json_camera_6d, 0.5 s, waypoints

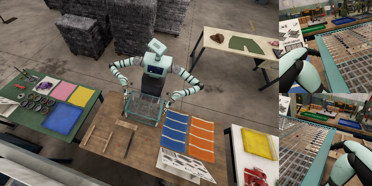R -111 54 1282, 50 64 59, -39 77 -50, 81, tips 3 -21 97, 16 99 99, 4 132 83. L 246 155 1232, -59 33 74, 20 -82 53, 81, tips 6 22 97, 16 -101 98, 4 -129 85. Base. Camera 2125, 2 -53 -85
{"right": {"position": [-0.111, 0.054, 1.282], "rotation": [0.773, -0.019, -0.634, -0.393, 0.770, -0.502], "gripper": 0.081, "thumb": [0.003, -0.021, 0.097], "index": [0.016, 0.099, 0.099], "middle": [0.004, 0.132, 0.083]}, "left": {"position": [0.246, 0.155, 1.232], "rotation": [-0.784, -0.462, -0.414, 0.204, -0.822, 0.531], "gripper": 0.081, "thumb": [0.006, 0.022, 0.097], "index": [0.016, -0.101, 0.098], "middle": [0.004, -0.129, 0.085]}, "base": [0.000, 0.000, 0.000]}

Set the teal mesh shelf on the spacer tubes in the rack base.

{"right": {"position": [-0.107, 0.069, 1.315], "rotation": [0.777, -0.027, -0.628, -0.383, 0.773, -0.506], "gripper": 0.081, "thumb": [0.003, -0.021, 0.097], "index": [0.020, 0.098, 0.100], "middle": [0.004, 0.132, 0.083]}, "left": {"position": [0.248, 0.171, 1.266], "rotation": [-0.786, -0.462, -0.411, 0.208, -0.823, 0.528], "gripper": 0.081, "thumb": [0.008, 0.022, 0.096], "index": [0.019, -0.100, 0.098], "middle": [0.004, -0.129, 0.085]}, "base": [0.000, 0.000, 0.000]}
